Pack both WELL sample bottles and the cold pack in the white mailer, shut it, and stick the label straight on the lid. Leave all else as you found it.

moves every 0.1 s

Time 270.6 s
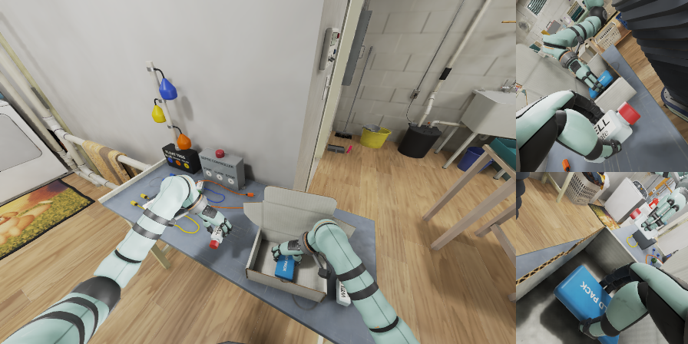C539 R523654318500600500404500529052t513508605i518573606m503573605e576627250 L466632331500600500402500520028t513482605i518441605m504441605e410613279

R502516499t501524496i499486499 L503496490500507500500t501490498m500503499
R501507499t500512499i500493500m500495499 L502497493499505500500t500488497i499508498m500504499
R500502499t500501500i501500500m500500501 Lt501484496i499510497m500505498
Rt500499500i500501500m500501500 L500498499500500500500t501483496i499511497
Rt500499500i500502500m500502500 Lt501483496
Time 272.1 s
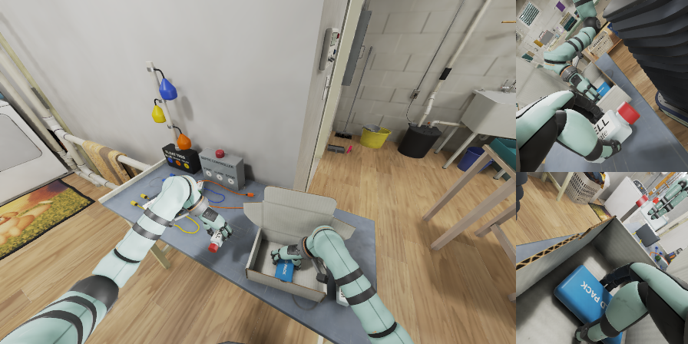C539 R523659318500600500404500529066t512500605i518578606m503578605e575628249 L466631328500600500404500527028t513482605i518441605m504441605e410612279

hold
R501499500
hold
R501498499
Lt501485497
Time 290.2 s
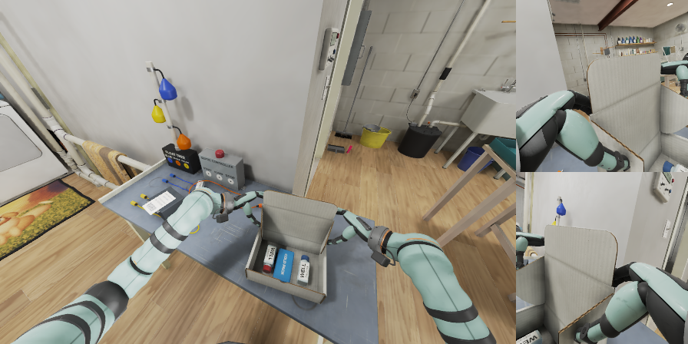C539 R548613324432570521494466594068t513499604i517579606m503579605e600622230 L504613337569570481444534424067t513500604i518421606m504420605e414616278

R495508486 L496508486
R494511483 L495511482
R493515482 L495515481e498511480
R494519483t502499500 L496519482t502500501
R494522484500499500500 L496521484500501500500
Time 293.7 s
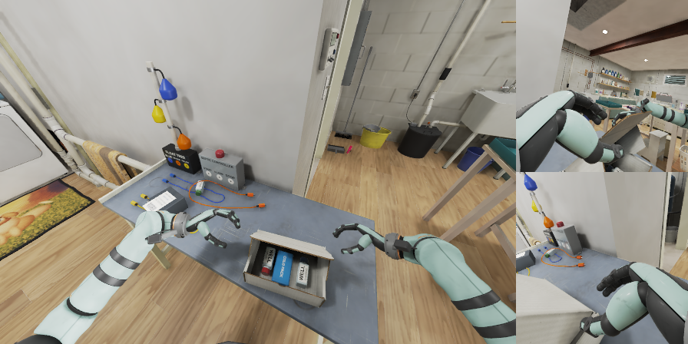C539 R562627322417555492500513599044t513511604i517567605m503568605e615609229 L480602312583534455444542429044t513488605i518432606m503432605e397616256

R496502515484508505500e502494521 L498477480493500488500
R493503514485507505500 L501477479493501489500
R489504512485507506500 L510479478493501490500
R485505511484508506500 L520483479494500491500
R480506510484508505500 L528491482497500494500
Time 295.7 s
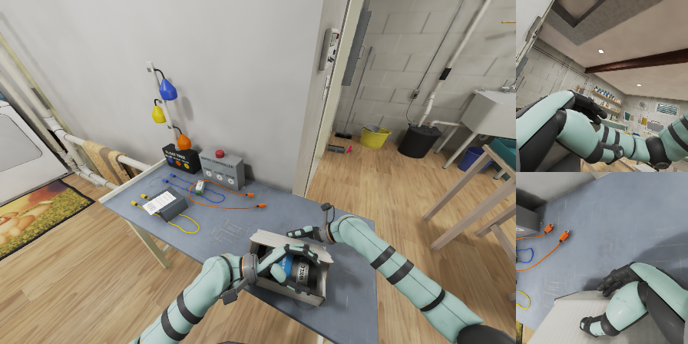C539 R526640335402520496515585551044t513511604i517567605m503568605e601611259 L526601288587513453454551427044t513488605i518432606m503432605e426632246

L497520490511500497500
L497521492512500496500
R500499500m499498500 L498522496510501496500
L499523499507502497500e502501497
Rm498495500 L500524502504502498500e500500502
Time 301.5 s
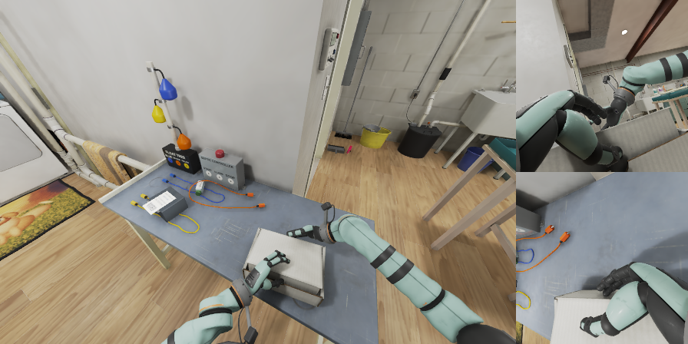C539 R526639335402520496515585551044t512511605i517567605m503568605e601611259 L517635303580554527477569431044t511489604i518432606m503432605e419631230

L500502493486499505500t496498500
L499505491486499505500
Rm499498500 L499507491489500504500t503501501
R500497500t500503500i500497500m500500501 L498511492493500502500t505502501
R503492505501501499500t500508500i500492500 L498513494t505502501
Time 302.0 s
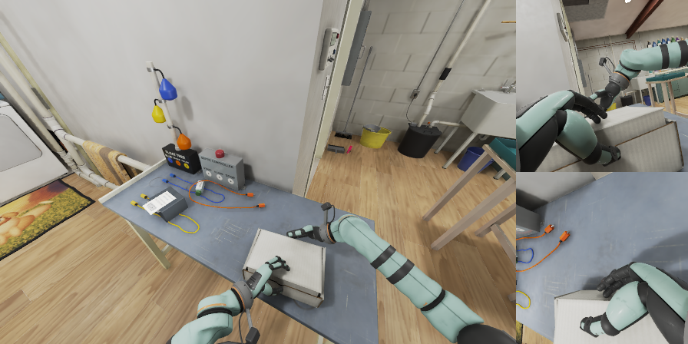C539 R526639335402520496515585551043t512512605i517567605m502567605e601611259 L516640299575565513473548417045t509488604i518432606m503429605e422631227

R507487510503502497500t500512500i500488500m501501500 L498512495t503501500m500504500
R511487505508501494500t500512500i500488500e505497497 L499509497t502500500m500505500
R514490496513499491500t501502500i500499500m501496500 L499504498
R514492491515498489500t501508497i500495498m500491499 L499492496m500505500
R514493489515497489500t500503500i500497500m500496500 L496480495t500498500i500503500
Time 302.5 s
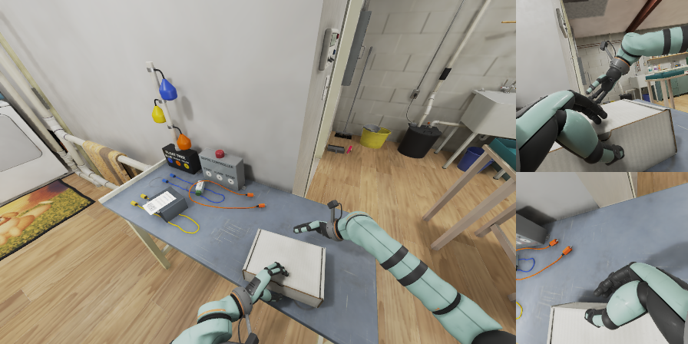C539 R533635336406533501526572565023t513524604i517555605m504563605e605610256 L516643297575565513473547416044t513489605i518432606m504433605e421631225

R514493489514497489500m500493500 L482475502502500501500t500492500i500508500m500507500
R514493489514497489500 L467477510505500502500t500489500i500511500
R513494490514497489500m500495500 L457484515507500503500t500496500i500506500m500505500
R513494490515497489500m500495500 L453491519508500503500t500496500i500504500m500505500
R514494489515498490500t500503499i500498499m500499500 L452495520509500502500t500497499i500503499m500502499
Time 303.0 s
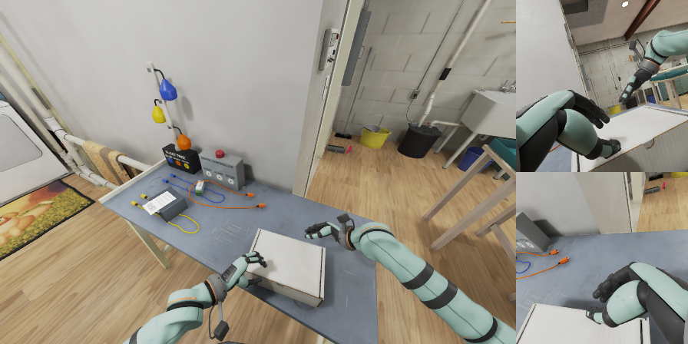C539 R542633331414551508534544583016t513526605i517552605m503556605e612609246 L498633304572567519470554421027t513481605i518442606m504441605e403624230

R514494489514498490500t501511497i500493498m500498499 L452495519508500502500t501489497i500508498m500503499
R514494488514497489500t499500500i500501500m500498500 L452496518508499503500t500498500i500502500m500501500
R514494488515497489500t500497501 L452498517508499503500t500494499i500504499m500503500
R513494489515497489500 L451499514508500502500t499504501i500496501m500500501
R513494489514498490500m500499500 L450501512508500502500t500503501
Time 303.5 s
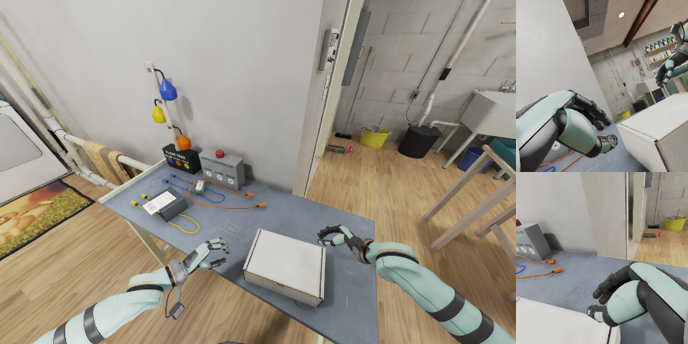C539 R550630326426564521535511593012t513528604i517552605m504553605e616608234 L470632314569567529467564430016t513474604i518447605m504444605e380604236

R514495489514498490500 L450503510507499503500
R514495489514497489500 L450503509507499503500
R511496491512498491500 L450504507507500502500
R508497494508499494500 L450506505506500502500
R504497496504499497500 L449506505506499502500
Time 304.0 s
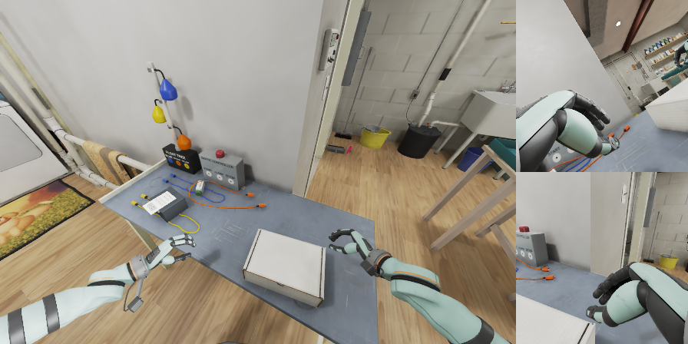C539 R557628321437570533531484594013t513527605i517552605m504552605e617608223 L442634319565566538464571439022t513478605i518443605m504443606e370585238

L449506505506499502500
L450506505506500502500
L450506506506500502500
L450506506506499503500
L450506505507499503500
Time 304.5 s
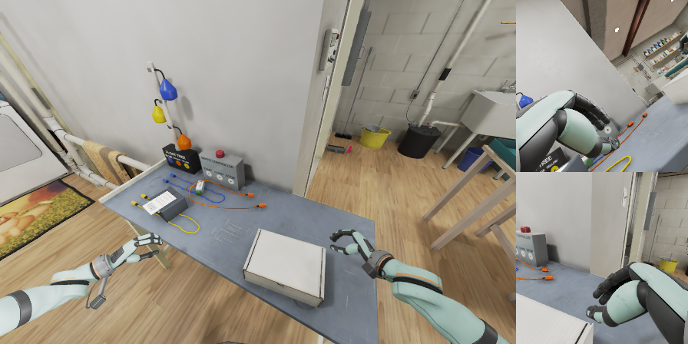C539 R557628321437570534531483594013t513527605i517552605m504552605e618607222 L413638322562564546461576448022t513478605i518443605m504443606e368580239

L450506505507499502500
L450506505506499502500
L450507505506499502500
L452507505506499502500
L462506504505500502500
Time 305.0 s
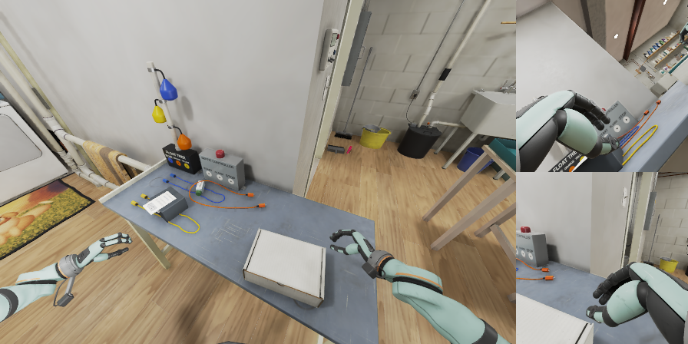C539 R557628321437570534531483594013t513527605i517552605m504552605e618607222 L384641326560560554459580457022t513478605i518443605m504443606e372587246

L474504503503500502500
R501499499 L487502502
L498501500
hold
hold
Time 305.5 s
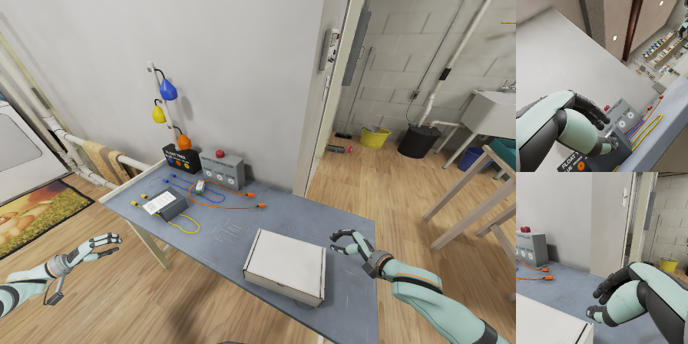C539 R557628321437570534531483594013t513527605i517552605m504552605e618607222 L377642327559559555457581459022t513478605i518443605m504443606e374591251

L501499499
hold
R501499499
R502499499 L502499499
hold
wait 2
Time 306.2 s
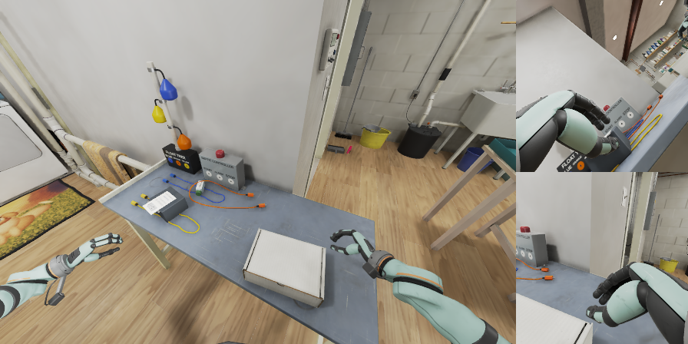C539 R558628321437570534531483594013t513527605i517552605m504552605e618607222 L377643327559559555457581459022t513478605i518443605m504443606e374591251

B499503496
B495513485
B491527470
L496500498 B487539456
B485548446
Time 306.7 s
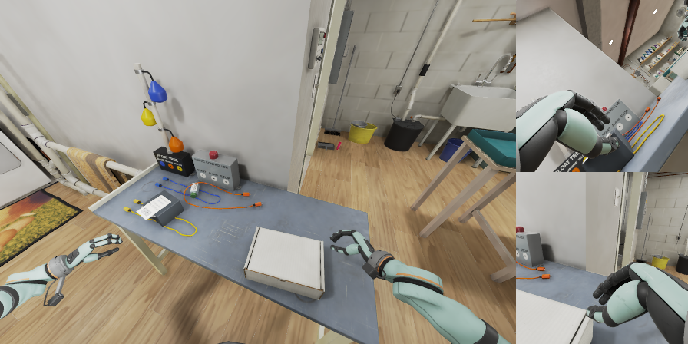C539 R556629321436570534531483594013t513527605i517552605m504552605e612607218 L376642326558560555457580459022t513478605i518443605m504443606e369591252

B483554440
B483555439
B484551442
B487544450
B490533462
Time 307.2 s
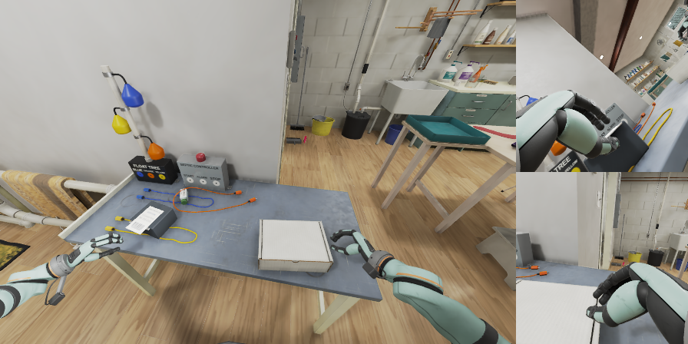C538 R558628321437570534531482593013t513527605i517552605m504552605e619607223 L378643327559559555457581459022t513478605i518443605m504443606e376591252

B493520478
B497507492
hold
hold
hold
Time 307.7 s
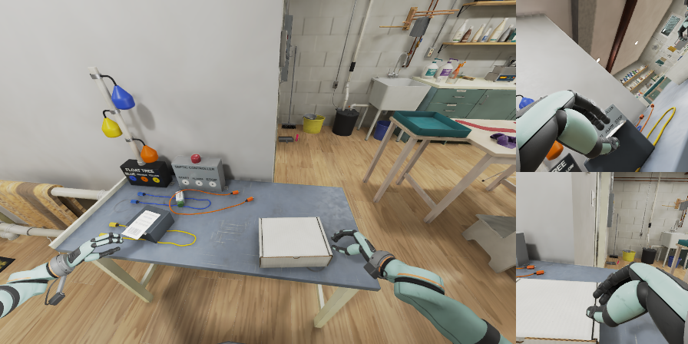C539 R558629321437570534531483594013t513527605i517552605m504552605e617607222 L377642327559559555457580459022t513478605i518443605m504443606e373591250

hold
hold
hold
hold
hold
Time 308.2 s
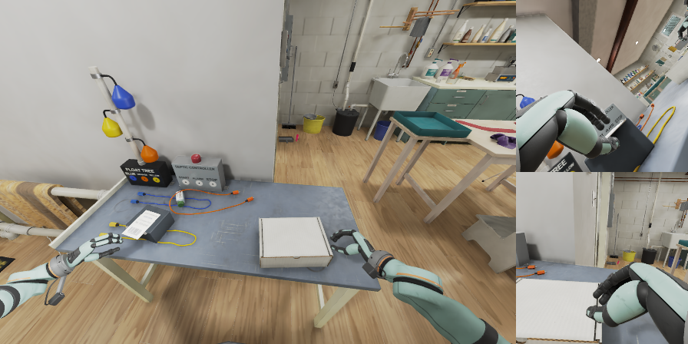C539 R558628321437570534531483594013t513527605i517552605m504552605e618607222 L378643327559559555457581459022t513478605i518443605m504443606e375591251

hold
L502499502
L503499505
L504499508
L505499511
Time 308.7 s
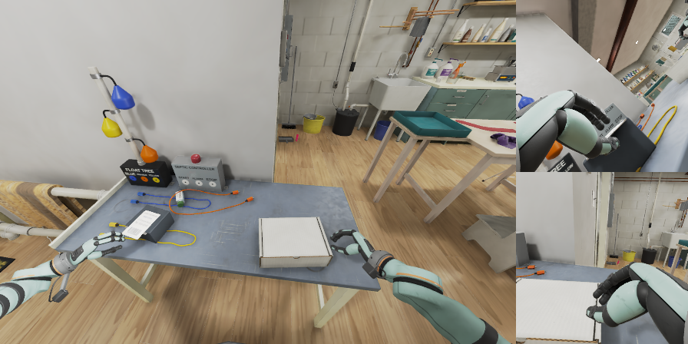C539 R558628321437570534531483594013t513527605i517552605m504552605e618607222 L379643329559559555457581459022t513478605i518443605m504443606e375592253

L506499512
L506499512
L506500512
L506499512501501500500
L505499510
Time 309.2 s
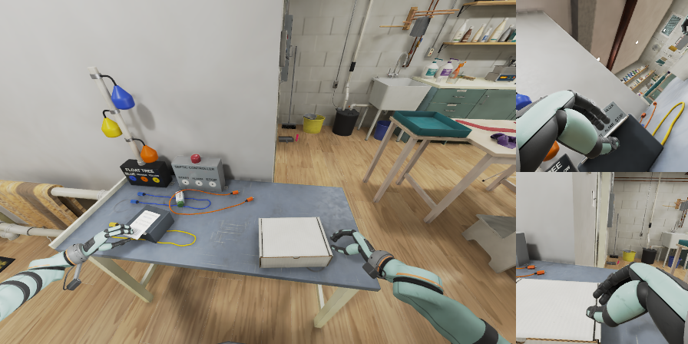C539 R558628321437570534531483594013t513527605i517552605m504552605e618607222 L381643337559559555457581460022t513478605i518443605m504443606e378594259

L504499507
hold
hold
Lt500496500i500503500m500504500
Lt500494500i500505500m500506500
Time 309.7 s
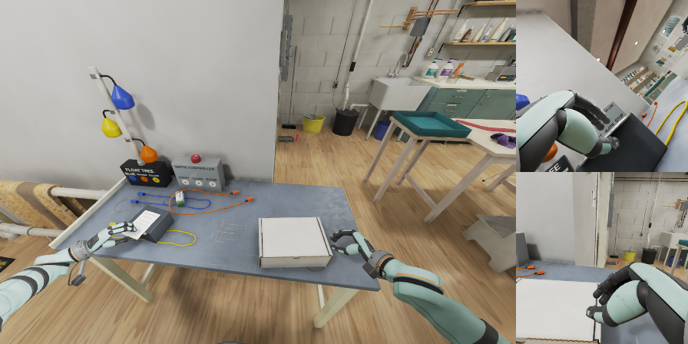C539 R558628321437570534531483594013t513527605i517552605m504552605e618607222 L382644339559559555457581460021t513477605i518444605m504444606e379595261

Lt500494500i500506500m500506500
Lt500495500i500506500m500506500
Lt500495500i500506500m500506500
Lt500495500i500506500m500506500
Lt500495500i500506500m500506500
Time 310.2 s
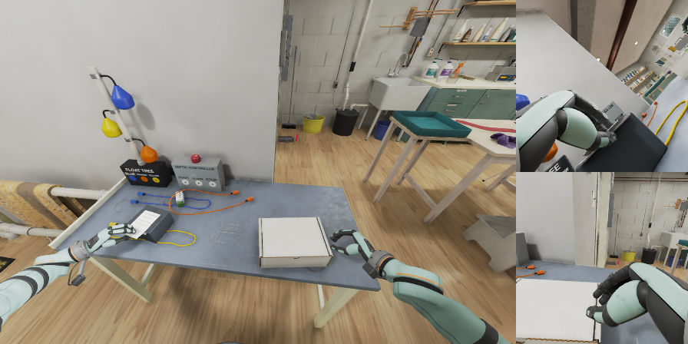C539 R558628321437570534531483594013t513527605i517552605m504552605e618607222 L382644339559559555457581460003t513469605i518453606m504453606e379595261

Lt500494499m500502499
Lt500495498i500505498m500503498
Lt501488495i499509496m500505497
Lt502482492i498513493m500508496
Li498514494
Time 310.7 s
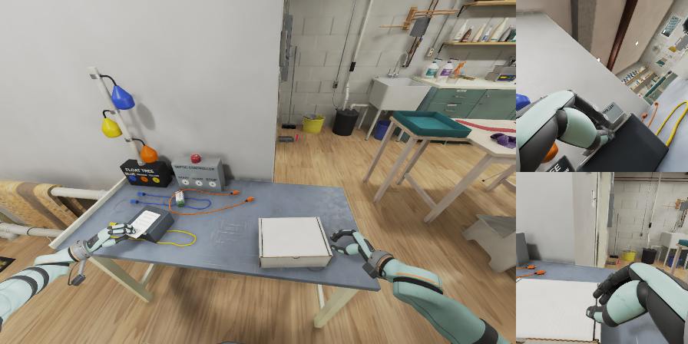C539 R558628321437570534531483594013t513527605i517552605m504552605e618607222 L382643339560558555457581460000t513465604i517454606m503455606e379595261

hold
Li501514494m501508496e499496503
Le498492506
Le498492507
Le498492507
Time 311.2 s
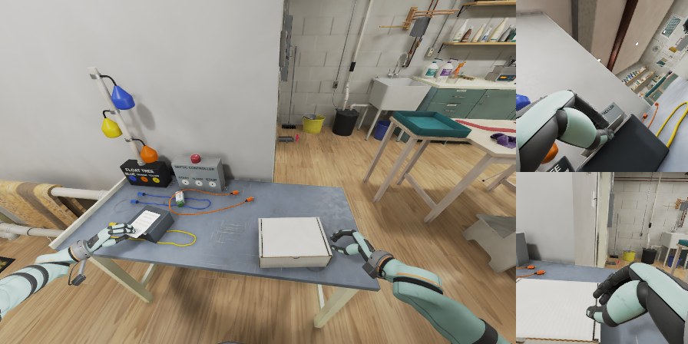C539 R558629321437570534531483594013t513527605i517552605m504552605e618607222 L382643339560558555457581461000t513465604i516455605m504455606e379592263

Le499492508
Le499492508
L499499497
L498497495
L497493490
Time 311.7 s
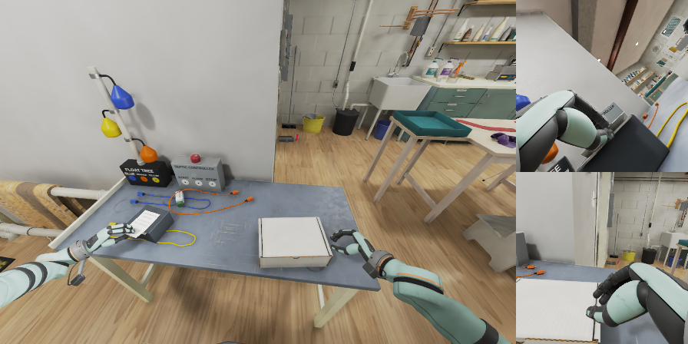C539 R558628321437570534531483594013t513527605i517552605m504552605e618607221 L382643338560558555457581461000t512465604i516455605m504456605e377588265

L495487485
L495477484
L496469485t501487495
L497461485
L500456485
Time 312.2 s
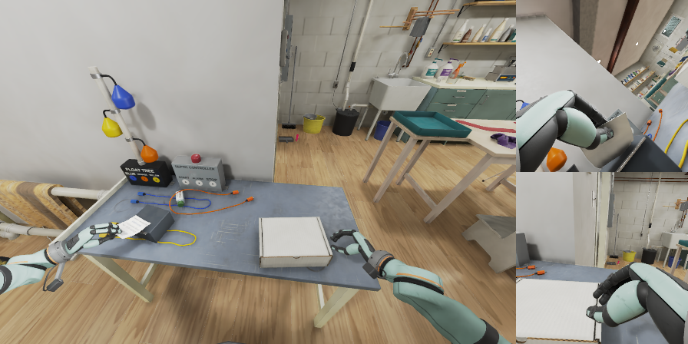C539 R558628321437570534531483594013t513527605i517552605m504552605e618607222 L380630331559559555457581460000t513463603i516455605m504456605e369572256

L516462488499499499500
L535472491499497497500
L547483495500496496500
L553492499500495496500
L555497500499495496500
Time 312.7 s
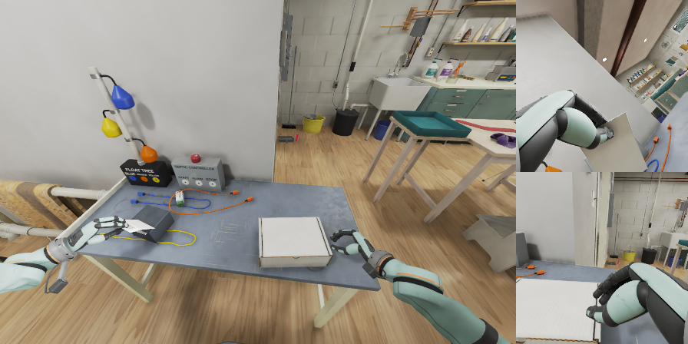C539 R558628321437570534531483594013t513527605i517552605m504552605e618607222 L395617327558557558462582457000t513463603i516455605m504456605e367554251

L556498501499496496500
L556499501499496496500
L555498501499495496500t500488495
L555498501499495496500e501520506
L556498500499495496500e503528508
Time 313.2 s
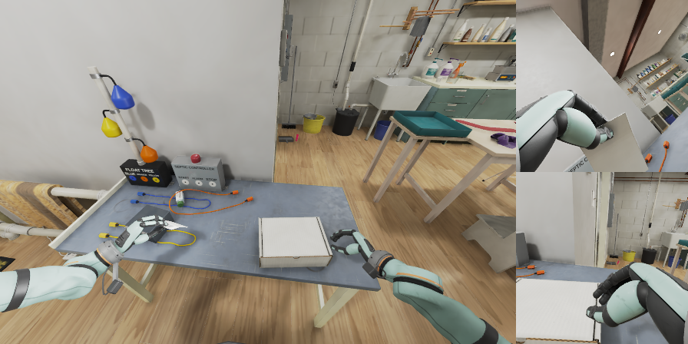C539 R558628321437570534531483594013t513527605i517552605m504552605e618607222 L429617329556555563474583451000t513463603i516455605m504456605e367560252

L556498500499495496500e505535508
L555498501499495496500
R499499503501498500500 L555498501499495496500
R497500508501497499500 L556499501499495497500
R496501514502495499500 L556499502499495497500
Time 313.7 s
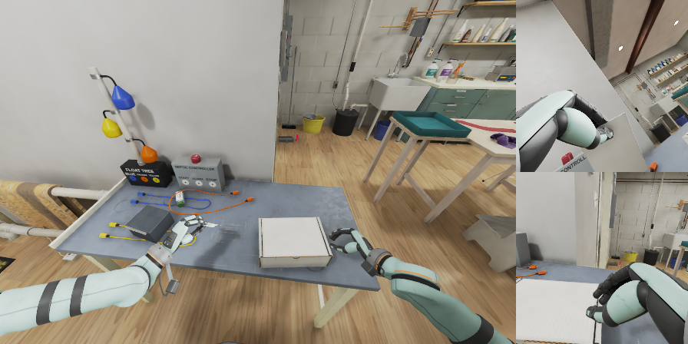C539 R557629323437570533529482594013t513527605i517552605m504552605e618607225 L456617330554552566484583447000t512463603i516455605m504456605e373584257

R495502519503492499500 L556498502499495496500
R494501521504491498500 L556498501499495496500e539548520
R495501521504491498500 L555499501499495496500e545545520
R495501520503492499500 L555499500499495497500
R494501520503492498500 L555498500499495497500
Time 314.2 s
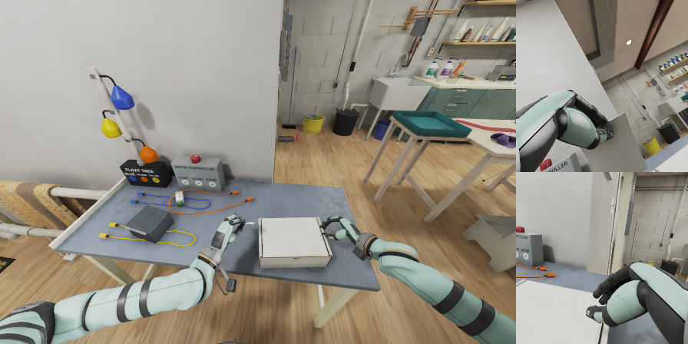C539 R554631334434570527513475596013t513527605i517552605m504552605e620601239 L489617331550550571496583444000t512463603i516455605m504456605e395611267

R494501521504491498500 L555498500499495496500
R494502521504491498500 L554499500499495496500i501514493
R495501517503493498500 L554498501498495496500
R496500512502495499500 L553498501498495496500
R498498506 L545498500499496497500i502515493
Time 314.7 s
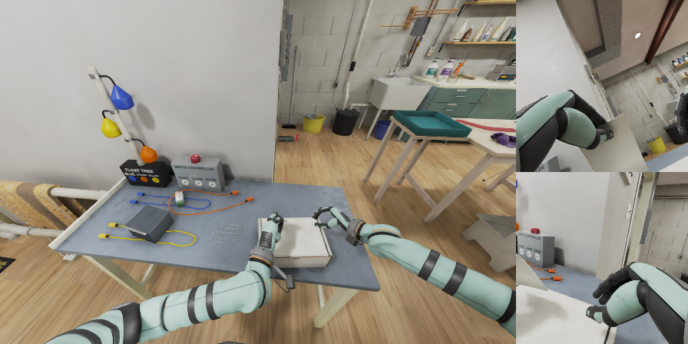C539 R551632345432570522498469595013t513527605i517552605m504552605e621591254 L520617332546548574508581442000t512464603i514456605m504457605e429625270

R499498501 L533498499500497498500e536501507
L517498499t500488495i501514494e518497508
L504498499i498509496e505498504
L499499499
Li501513494
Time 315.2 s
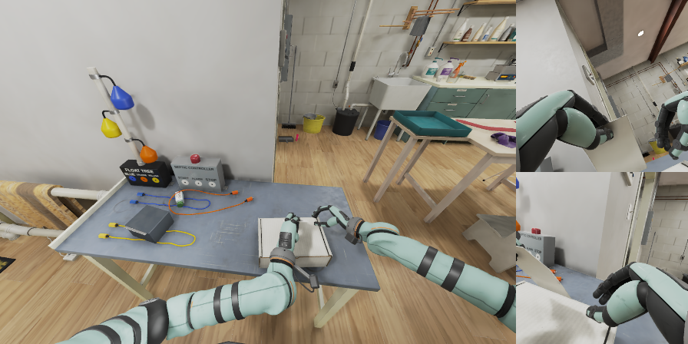C539 R550632345432570521498469595013t513527605i517552605m504552605e620591255 L529617332545548576511581442000t512464603i517456605m504456605e439625272

Li499511495
hold
L498499499
R498498499 L497499500i500512494
hold
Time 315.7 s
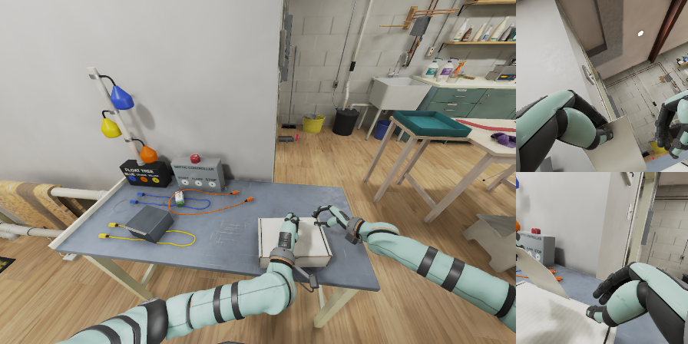C539 R550632345432570521498469595013t513527605i517552605m504552605e620591255 L529617332545548576511581442000t511464603i515456605m504456605e438625272

R498498498 Lt502488495i502514494
hold
hold
L502503499500498502500
L504508500500496503500
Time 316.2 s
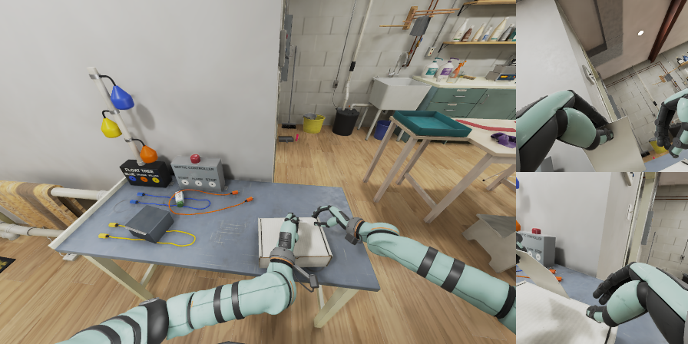C539 R550632345432570521498469595013t513527605i517552605m504552605e621591255 L529618332543548576511581442000t511465603i515457605m504456605e440625271

L504511500500497503500
L502515500
L500515496t502487495i501512494m500507496
L498513491
L498512489
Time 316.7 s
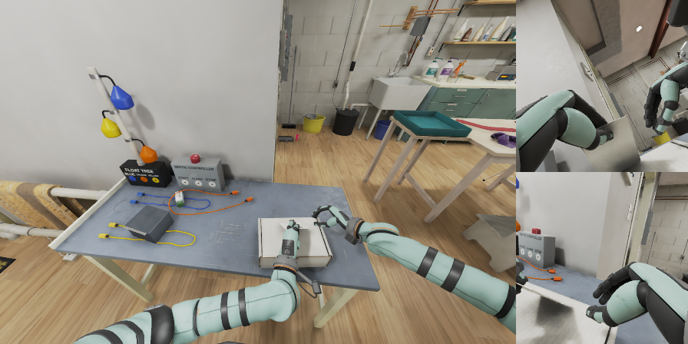C539 R550632345432570521498469595013t513527605i517552605m504552605e620591255 L530626331540550577510581443000t511465603i514457605m503456605e442627269

L499514489
L500515490
L500514492
L499514494
L498514495
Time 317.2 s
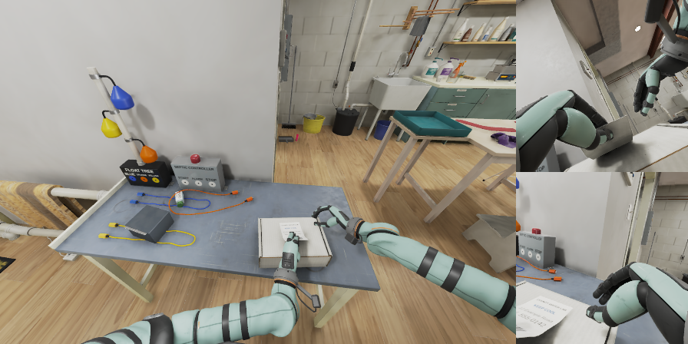C539 R550632345432570521498469595013t513527605i517552605m504552605e620591255 L530635327540549577510581443000t511465603i514457605m503456605e442628265

L499511496
L499507497
L499502498
hold
hold
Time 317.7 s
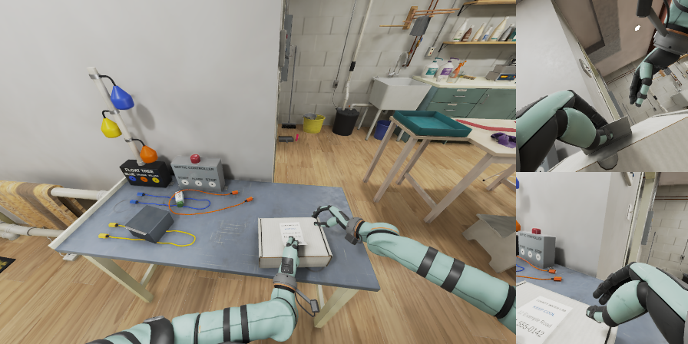C539 R550632345432570521498469595013t513527605i517552605m504552605e620591255 L530639326540550577510581443000t511465603i514457605m503456605e442628264

hold
hold
R488501500
R476504501
R464506502
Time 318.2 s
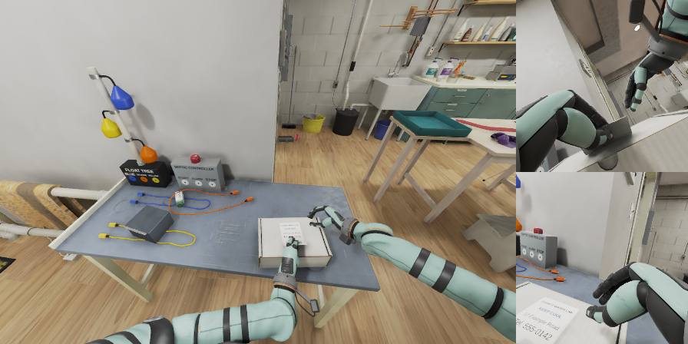C539 R545633345432570521498469595013t513527605i517552605m504552605e617596256 L530639326540550577510581443000t511465603i514457605m503456605e442628264

R457508502
R462507501
R473505500
R485505500
R495507499
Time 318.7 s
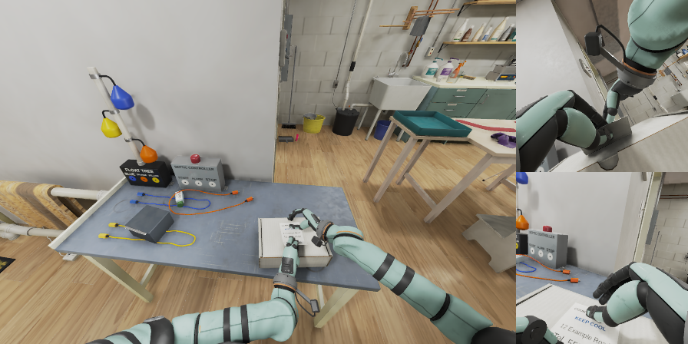C539 R529638346432570521498469595013t513527605i517552605m504552605e604610257 L531639325540550577510581443000t511465603i514457605m503456605e442628264

R499509499
R499508499 Lt501490496i502510495m500504497
R499506499t498498500 Lt500497499i501503499m500502499
Rt496496501 Lt500501500i500499500m500499500
Rt495495501 Lt500501500i499499500
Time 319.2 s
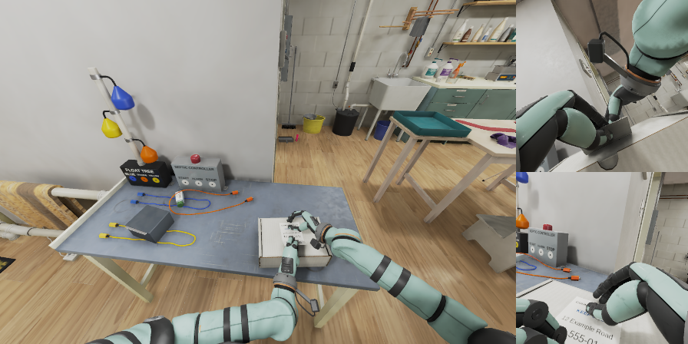C539 R529641347432570522498469595010t516530604i517552605m504553605e603610258 L530639326540550577510581443000t511465604i515456605m503455605e442628265

Rt494494501 Lt500502500i499498500m500498500
Rt494494501 Lt500502500i499498500m500497500
Rt493493501 Lt501506500i499494500m500493500
Rt492493501 Lt502508500i501494500
Rt492492501 Lt502508500i502495500
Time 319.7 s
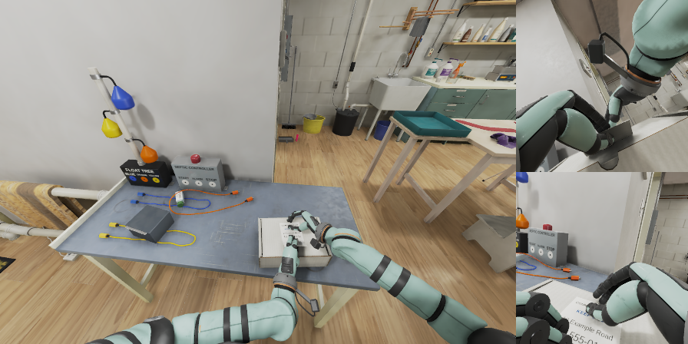C539 R529641347432570522498469595010t516529604i517552605m504552605e603610258 L530639326540550577510581443009t511472604i514451605m503449605e442628265

Rt491492501m499500501 Lt503506500
Rt490491501 Li503498501
Lt503502501
Rt490491501m500500501 Lt503501501
Rt490490501 Lt503500501
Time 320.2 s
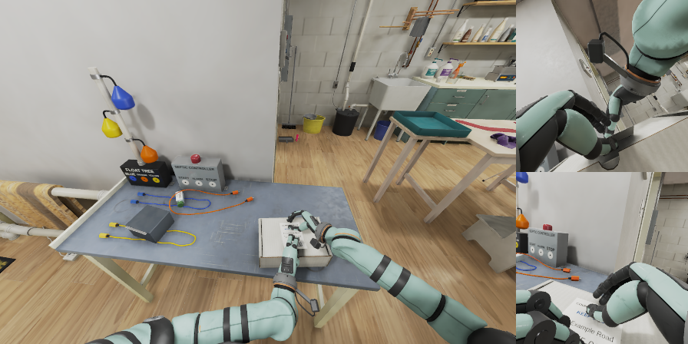C539 R529640347432570522498469595011t515529604i517552605m503552605e604610258 L530639326540550577510581443018t512478604i517447606m503448605e443628265

Rt489490501
Rt489489501 Lt503499500
L500499499t503498500
Rt488488501m500501500 L500498497t503498500
L500497495
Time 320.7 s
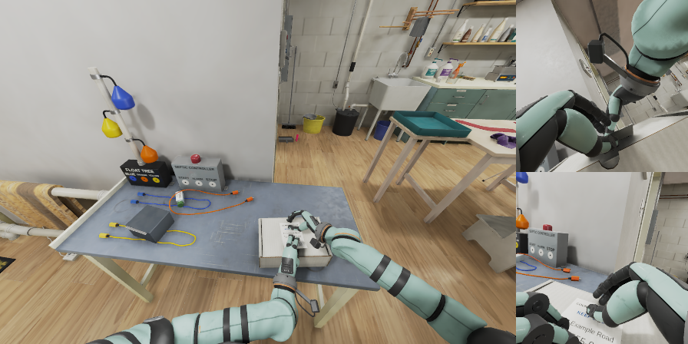C539 R529640347432570522498469595011t515529604i517552605m503552605e604610258 L531639325540550577510581443016t514476605i518447606m503448605e443629264

Rt487488501 L500497494t499498500
Rt487487501 L500497493e500501498
L499497491t498499500e499501497
Rt486486501 L495496487e495503492
L491495483e491504489
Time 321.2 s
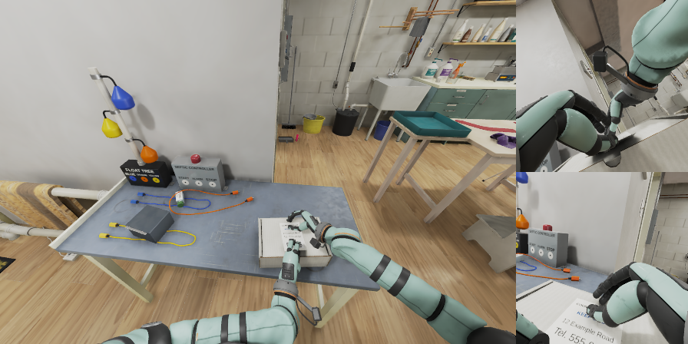C539 R529640347432570522498469595012t514528604i517552605m503553605e604610258 L530637321540550577510581442014t513474605i518447606m503448605e441630262

Rt486486501 L490493483e489504488
Rt486485501 L491493485e491503489
Rt486485501 L494496491e495502494
Rt486484500
hold
